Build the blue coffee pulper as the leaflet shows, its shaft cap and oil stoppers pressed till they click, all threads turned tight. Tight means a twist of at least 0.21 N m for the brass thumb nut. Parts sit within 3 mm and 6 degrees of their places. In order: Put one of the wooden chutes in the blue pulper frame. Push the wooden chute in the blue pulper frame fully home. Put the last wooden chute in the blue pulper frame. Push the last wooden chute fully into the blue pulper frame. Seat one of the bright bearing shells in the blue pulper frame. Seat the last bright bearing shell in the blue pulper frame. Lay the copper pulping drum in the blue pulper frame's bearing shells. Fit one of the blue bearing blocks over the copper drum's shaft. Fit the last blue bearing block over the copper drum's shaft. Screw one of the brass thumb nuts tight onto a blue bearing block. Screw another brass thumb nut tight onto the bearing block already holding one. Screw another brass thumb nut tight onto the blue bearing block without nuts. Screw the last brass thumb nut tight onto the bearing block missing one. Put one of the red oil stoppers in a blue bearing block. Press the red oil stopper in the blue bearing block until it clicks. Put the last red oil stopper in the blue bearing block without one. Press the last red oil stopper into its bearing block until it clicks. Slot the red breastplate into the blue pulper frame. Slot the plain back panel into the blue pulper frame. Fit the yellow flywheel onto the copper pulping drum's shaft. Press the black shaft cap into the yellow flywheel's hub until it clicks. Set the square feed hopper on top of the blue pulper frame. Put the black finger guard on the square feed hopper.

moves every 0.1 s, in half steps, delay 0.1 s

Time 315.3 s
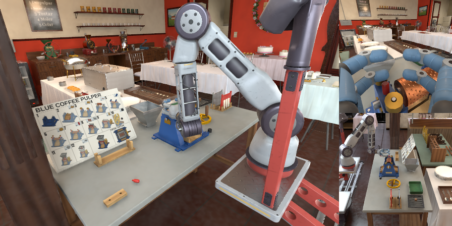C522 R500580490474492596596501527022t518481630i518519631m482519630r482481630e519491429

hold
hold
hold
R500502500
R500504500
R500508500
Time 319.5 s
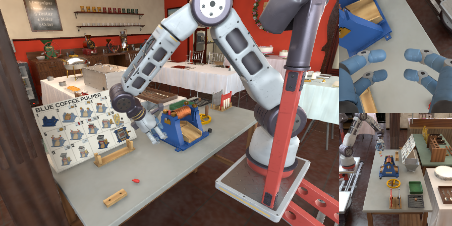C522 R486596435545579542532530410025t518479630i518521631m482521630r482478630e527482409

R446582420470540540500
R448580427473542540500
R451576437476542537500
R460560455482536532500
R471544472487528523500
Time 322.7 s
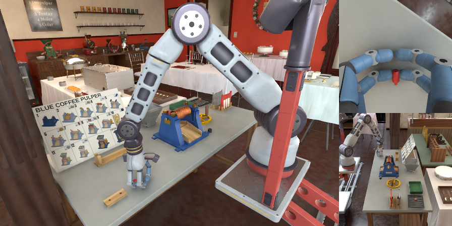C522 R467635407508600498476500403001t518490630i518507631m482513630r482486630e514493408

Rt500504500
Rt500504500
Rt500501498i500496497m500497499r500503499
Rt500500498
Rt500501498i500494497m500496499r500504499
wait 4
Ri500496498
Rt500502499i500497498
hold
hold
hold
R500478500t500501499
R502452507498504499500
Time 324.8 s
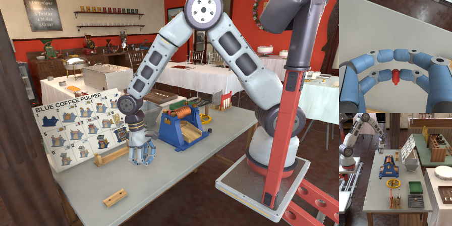C522 R472614417516598487451496413000t518491630i518504631m482512631r482487631e524484416

R547394569471560479500i500498498
R548396565465562480500
R554402564459564480500
R552416563454566484500
R549432563452566490500t500501499
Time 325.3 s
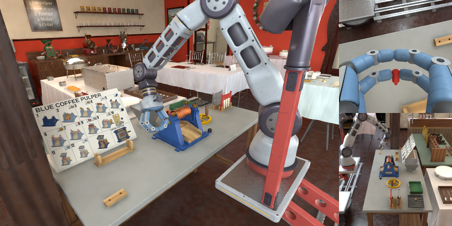C522 R485588433515586451413488453000t518492630i518504630m482512631r482487631e540476431

R544448566450566495500
R539464570450568498500
R534480576452570502500
R534490579457570506500
R533496583460570509500
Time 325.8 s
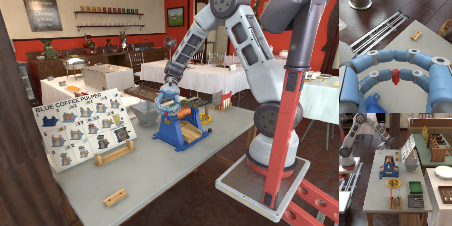C522 R493577448482561423402483509000t518491630i518504630m482512631r482487631e553476447

R532496588460570511500
R531496592462572515500
R533492596464572520500
R536492599468572523500
R538494603471572526500
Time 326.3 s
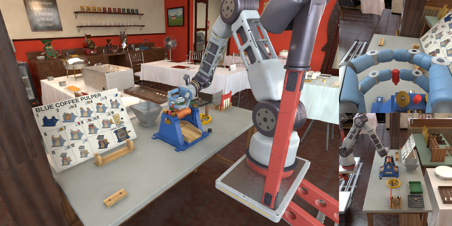C522 R500574473426526438433488574000t518491630i518504630m482512631r482487631e566479463

R545496603476574527500
R551500605479576526500
R562502604484576526500
R571510601488572521500
R575518589492566517500
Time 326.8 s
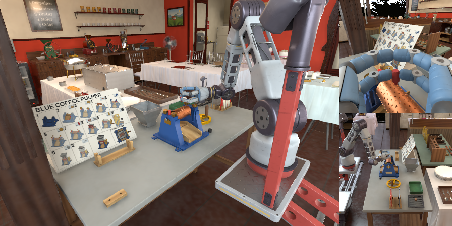C522 R512573502400498493493496600000t518491630i518504630m482512631r482487631e579485474

R570526572494556511500
R546538545498536506500
R521542519499516502500
R502532504499504502500
hold
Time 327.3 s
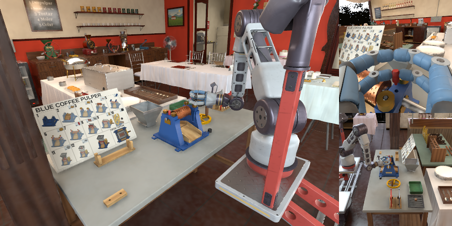C522 R524581516404492526526500596000t518491630i518504630m482512631r482487631e586492484

R498502499500500500500
hold
hold
R502504501
R503508500501500498500
R502510501
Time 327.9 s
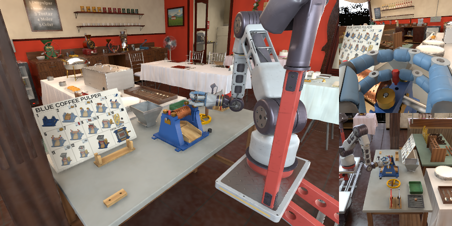C522 R524582516404492527527500596000t518491630i518504630m482512631r482487631e586494485

R500506500
R497506500
R497504500
R497504500
R499502502
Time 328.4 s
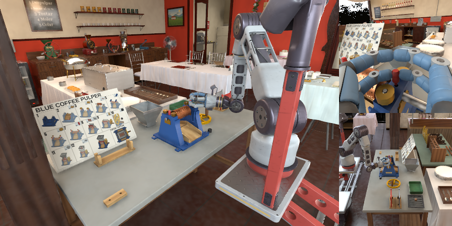C522 R524584516404492527527500596000t518491630i518504630m482512631r482487631e586495487

R497504500
hold
R500504500
R500504500
R500506500
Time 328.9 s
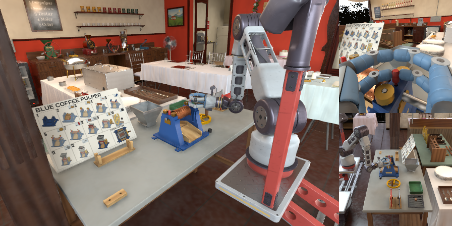C522 R524584516404492527527500596000t518491630i518504630m482512631r482487631e585496487

R500506500
hold
hold
hold
Rt500500499i500499499m500497499r500503499
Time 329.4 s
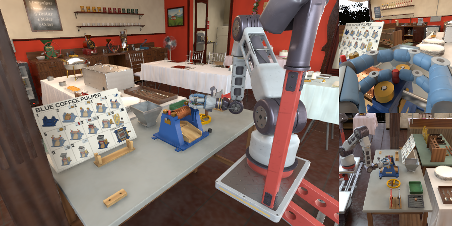C522 R524586516404492527527500596000t518491630i518504630m482512631r482487631e585497488

Rt500495500i500506500m500501499r500499499
Rt500490502i500513501m500505500r500495500
Rt500489501i500515501m500506500r500494500
Rt500493500m500506500
R500498500i500506500
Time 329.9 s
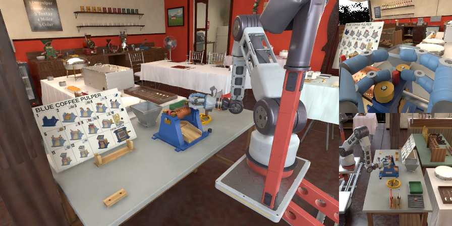C522 R524586516404492527527500596019t518481631i518516631m482517631r482483631e585497488

R500486500
R500474497
R496472492t500501500i500499500
R493478484
R490488477
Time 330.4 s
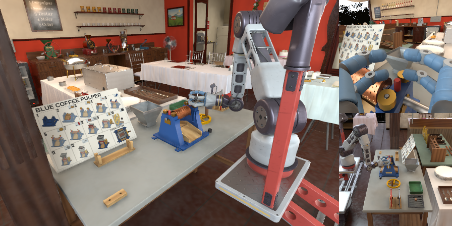C522 R524581515404492527527500596023t518480630i518520631m482520630r482481631e585493485

R490494477m500499500
R493500484
hold
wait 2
R500502500
R501506498
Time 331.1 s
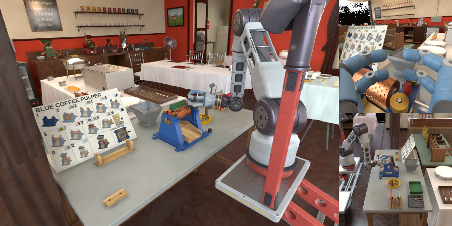C522 R522580511404492527527500596022t518481630i518519631m482519630r482481631e583491483

R501508498
R501508498
R500506500
R500508500
R500508500
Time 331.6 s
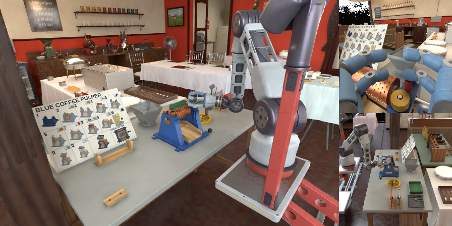C522 R522582511404492527527500596022t518481630i518519631m482519630r482481631e583493484

R500508500
R500508500
R500508500
R500510500
R500512500
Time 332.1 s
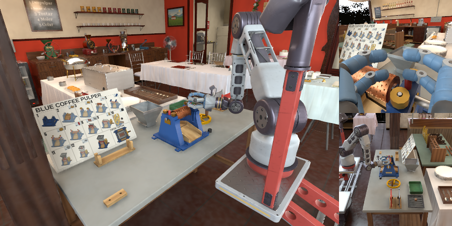C522 R522583511404492527527499596022t518481630i518519631m482519630r482481631e583494485

R500514500
R500516500
R499516502m500501500
hold
Rm500501500
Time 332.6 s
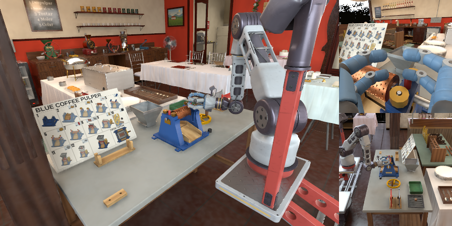C522 R522584511404492526527498596022t518481630i518519631m482519630r482481631e583495486

R500502500497500500500
hold
hold
hold
hold
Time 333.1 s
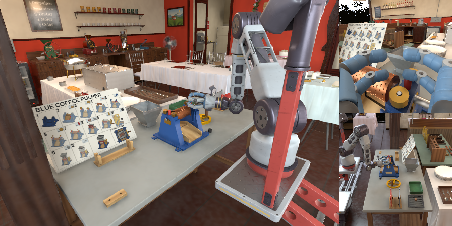C522 R522583511404492527527498596022t518481630i518519631m482519630r482481631e583494485

hold
R497482497496498502500
R489460491494490501500
R468454466493468497500
R450466444492446488500
R447480426492430478500
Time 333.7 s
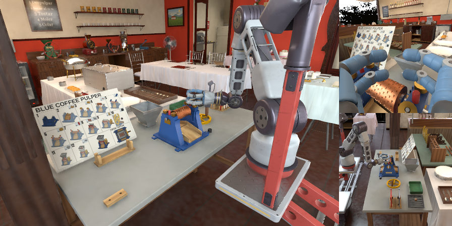C522 R518577506401495513513502599022t518481630i518519631m482519630r482481631e583489480

R457490422494426469500
R474500430497428462500
R491504441504432454500
R510506462511436448500
R522508479518442443500
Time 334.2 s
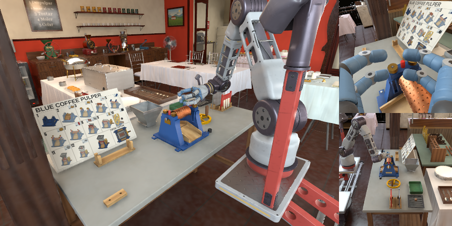C522 R511576487414525456457510590022t518481630i518519631m482519631r482481631e577481469

R533510506526452439500
R537510527534460435500
R541510554544468436500
R539510575550476438500
R536504599556482443500
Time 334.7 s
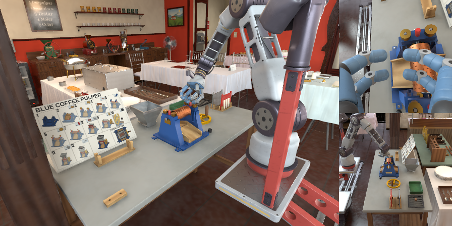C522 R521580493460574446434518573022t518481630i518519631m482519630r482481631e573475458

R528498612561486449500
R515488615561488459500
R506482607555492470500
R499482584543494481500
R496484559531496487500
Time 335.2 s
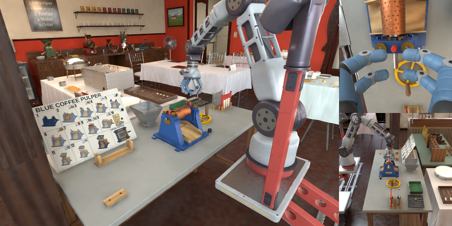C522 R527579521495599488432506573022t518481630i518519631m482519631r482481631e568474454

R496492530518496494500
R497498510507498498500
hold
hold
hold
